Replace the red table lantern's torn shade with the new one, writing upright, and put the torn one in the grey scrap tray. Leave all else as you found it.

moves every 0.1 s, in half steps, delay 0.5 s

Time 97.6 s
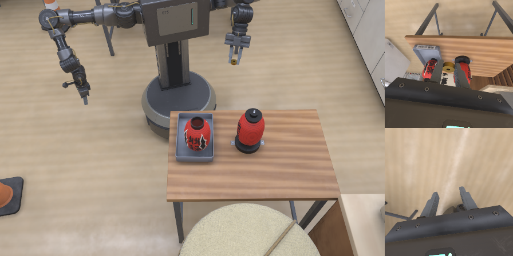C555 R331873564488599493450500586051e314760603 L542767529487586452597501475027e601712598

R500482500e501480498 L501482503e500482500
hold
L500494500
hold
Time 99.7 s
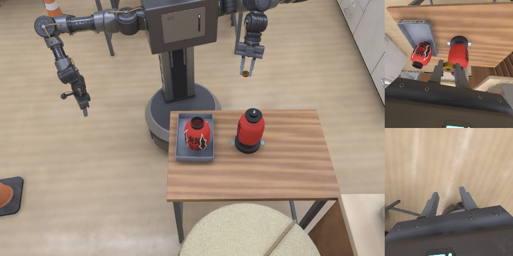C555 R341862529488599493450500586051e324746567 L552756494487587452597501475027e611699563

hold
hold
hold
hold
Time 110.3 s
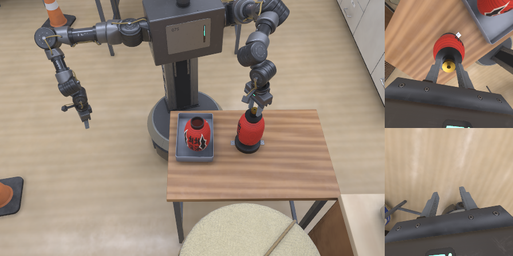C555 R346862511488599493450500586051e329746550 L558766456500600500437500577039e572692518

L500500500500374500500e499498502
L500500500500374500500e500500500
L500498500500372500500e502502501
L499498502500374500500e502500501
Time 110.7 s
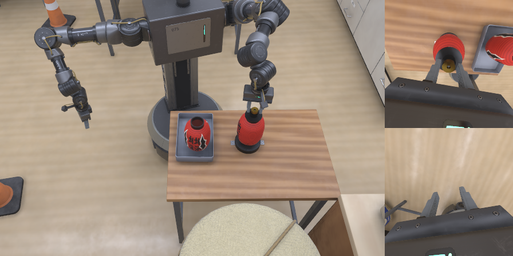C555 R346862511488599493450500586051e329746549 L558767456500600500400500506039e572692518

L502500501500372500500e502500501
L502500501500374500500e499498502
L500500500500372500500e500500500
L500500500500374500500e500502500
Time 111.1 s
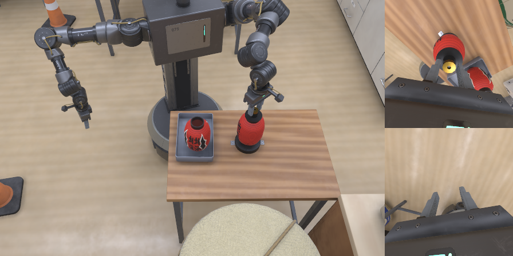C555 R346862511488599493450500586051e329746549 L558767456500600500422500437039e572692518

L500500500500372500500e500500500
L500500500500380500500e499498502
L500500500500418500500
L499500502500462500500
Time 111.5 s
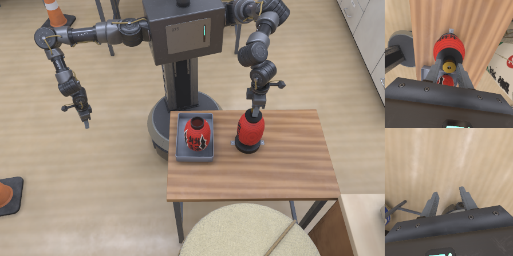C555 R346862511488599493450500586051e329746549 L558766456500600500505500400039e572692518

hold
L502500501500500500461
hold
hold
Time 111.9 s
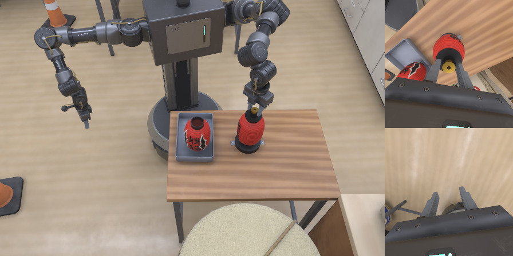C555 R346862511488599493450500586051e329746550 L558767456500600500576500435039e572692518

hold
hold
hold
L500500500500508500500
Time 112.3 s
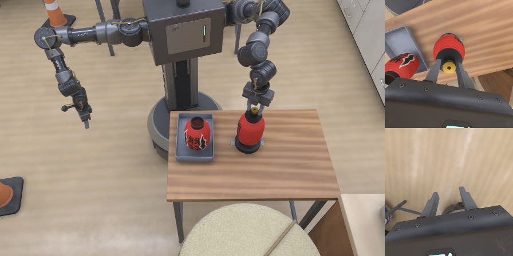C555 R346862511488599493450500586051e329746550 L558767456500600500586500449039e572692518

L500500500500546500500
L500500500500590500500
L500500500500618500500
L500500500500626500500e494488506
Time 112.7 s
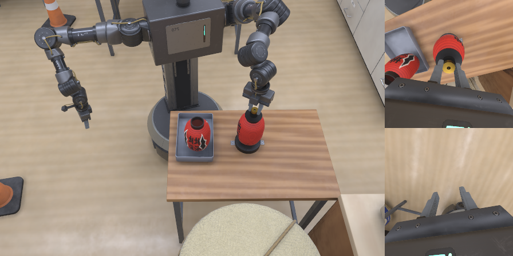C555 R346862511488599493450500586051e329746550 L558767456500600500586500449027e572692518

L497500501500626500500e495494502
L497500501500626500500e498500499
L497500501500626500500e498500499
L499500502500628500500e501500498
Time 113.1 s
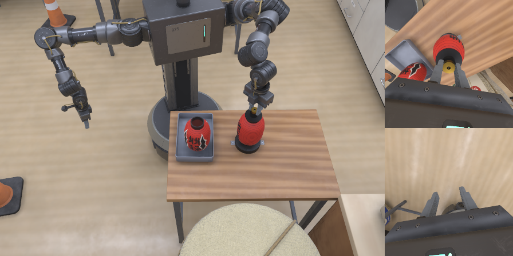C555 R346862511488599493450500586051e329746550 L558767456500600500561500421027e571691519

L499500504500628500500e501502496
L499500504500628500500
L499500504500626500500e501502498
L499500504500626500500e501502498
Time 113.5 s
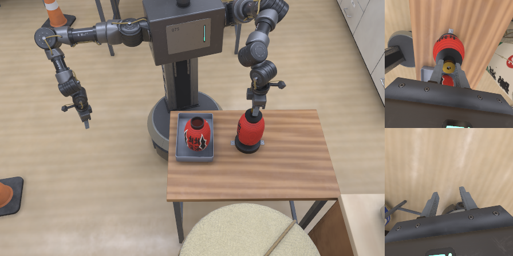C555 R346862511487599493450500586051e329746549 L558767456500600500483500401027e570689520

L499500504500628500500e501502498
L501500504500628500500e499498502
L501500504500626500500e500500500
L501500504500628500500e502500501
